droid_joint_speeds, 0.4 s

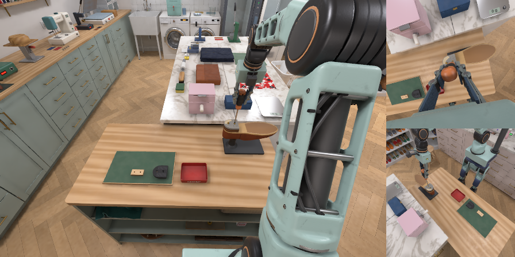R joints 11 29 7 82 -2 55 -3, 635 -63 336, 24 0 -97, -2 -100 -1, 31. Torso joints 445. Base. Camera 0 137 765, 72 1 -69, 2 -100 0

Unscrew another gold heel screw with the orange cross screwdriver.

[0.48, 0.29, 0.57, -0.41, -0.02, 0.47, -2.27, 1.00, 0.000, 0.000, 0.000, 0.000]
